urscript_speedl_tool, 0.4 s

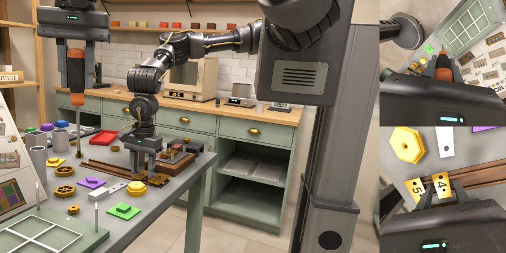R -125 365 836, 0 100 0, -92 0 40, 50. L -200 59 517, 0 100 0, -98 0 -17, 29. Base. Camera 388, 2 24 97, 100 -7 0

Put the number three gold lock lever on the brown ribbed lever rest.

speedl(in_tool([-0.070, -0.013, -0.102, 0.00, 0.00, 0.00]), a=5) # right
rq_move(139) # right
speedl(in_tool([0.000, 0.000, 0.000, 0.00, 0.00, 0.00]), a=5) # left
rq_move(255) # left
set_base([0.000, 0.000, 0.000])
